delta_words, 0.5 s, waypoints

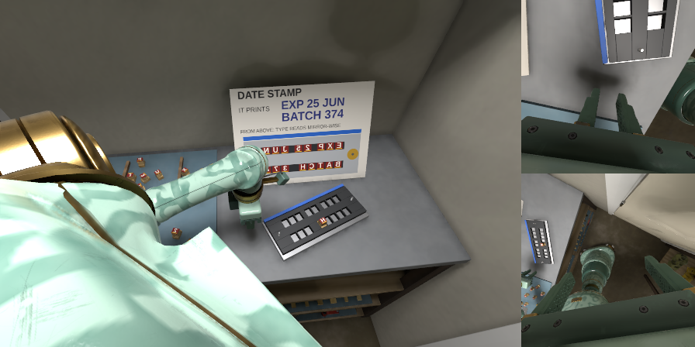R 453 136 25, 1 100 1, 69 0 -72, 110. L -29 592 331, 0 100 0, 14 0 -99, 27. Base. Head 46 51. Camera 669, 0 77 63, 100 0 0

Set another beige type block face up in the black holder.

R right 0 tipaway 0 L left 203 down 8 near 13 cw 20 B500500500
